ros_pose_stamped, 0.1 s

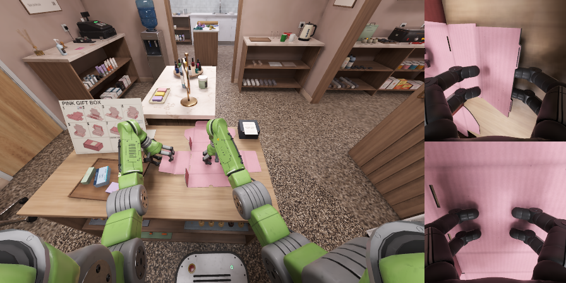R 574 -30 1, 1 0 -100, -1 100 0, 45, tips 18 -30 131, 18 31 131, -18 30 131, -18 -31 131. L 573 235 22, 0 -44 -90, 0 90 -44, 44, tips 18 30 131, 18 -30 131, -18 -30 131, -18 30 131. Base. Camera 111 -1 657, 69 -1 -73, -2 -100 0
right_pose: {position: {x: 0.5736, y: -0.0300, z: 0.0009}, orientation: {x: -0.006, y: 1.000, z: 0.001, w: 0.004}}
right_gripper: {position: 0.0452}
right_thumb: {thumb_x: 0.0183, thumb_y: -0.0303, thumb_z: 0.1309}
right_index: {index_x: 0.0184, index_y: 0.0309, index_z: 0.1306}
right_middle: {middle_x: -0.0184, middle_y: 0.0300, middle_z: 0.1307}
right_ring: {ring_x: -0.0184, ring_y: -0.0307, ring_z: 0.1306}
left_pose: {position: {x: 0.5731, y: 0.2354, z: 0.0221}, orientation: {x: -0.002, y: 0.974, z: -0.227, w: 0.001}}
left_gripper: {position: 0.0439}
left_thumb: {thumb_x: 0.0184, thumb_y: 0.0300, thumb_z: 0.1308}
left_index: {index_x: 0.0184, index_y: -0.0299, index_z: 0.1308}
left_middle: {middle_x: -0.0184, middle_y: -0.0303, middle_z: 0.1307}
left_ring: {ring_x: -0.0184, ring_y: 0.0302, ring_z: 0.1307}
base: {forward: 0.0000, left: 0.0000, turn_left: 0.000}

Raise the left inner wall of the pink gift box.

right_pose: {position: {x: 0.5720, y: -0.0307, z: -0.0086}, orientation: {x: -0.005, y: 1.000, z: -0.001, w: 0.002}}
right_gripper: {position: 0.0544}
right_thumb: {thumb_x: 0.0175, thumb_y: -0.0312, thumb_z: 0.1319}
right_index: {index_x: 0.0184, index_y: 0.0395, index_z: 0.1345}
right_middle: {middle_x: -0.0184, middle_y: 0.0300, middle_z: 0.1316}
right_ring: {ring_x: -0.0184, ring_y: -0.0315, ring_z: 0.1323}
left_pose: {position: {x: 0.5739, y: 0.2300, z: 0.0402}, orientation: {x: -0.002, y: 0.973, z: -0.232, w: 0.000}}
left_gripper: {position: 0.0443}
left_thumb: {thumb_x: 0.0184, thumb_y: 0.0305, thumb_z: 0.1305}
left_index: {index_x: 0.0184, index_y: -0.0294, index_z: 0.1305}
left_middle: {middle_x: -0.0184, middle_y: -0.0303, middle_z: 0.1306}
left_ring: {ring_x: -0.0184, ring_y: 0.0302, ring_z: 0.1304}
base: {forward: 0.0000, left: -0.0001, turn_left: 0.000}
